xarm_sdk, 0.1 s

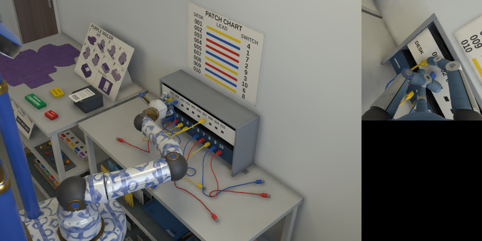R 635 394 191, 78 59 -21, 62 -70 35, 30, tips 0 28 102, 18 11 147, -18 10 147. Base. Camera -183 -1025 1291, 43 68 -59, 85 -53 0
arm.set_servo_cartesian([635.3, 393.8, 191.3, 120.2, -65.8, 99.3])
arm.set_gripper_position(181)
arm.move_thumb(0.0, 28.3, 101.7)
arm.move_index(18.1, 10.7, 146.8)
arm.move_middle(-17.8, 9.6, 146.5)
base.move(0.0, 0.0, 0.0)

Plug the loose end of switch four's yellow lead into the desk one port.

arm.set_servo_cartesian([634.4, 392.2, 192.0, 120.2, -65.8, 99.4])
arm.set_gripper_position(184)
arm.move_thumb(0.0, 28.2, 102.7)
arm.move_index(17.9, 10.7, 146.8)
arm.move_middle(-17.9, 10.7, 146.8)
base.move(0.1, 0.0, 0.0)
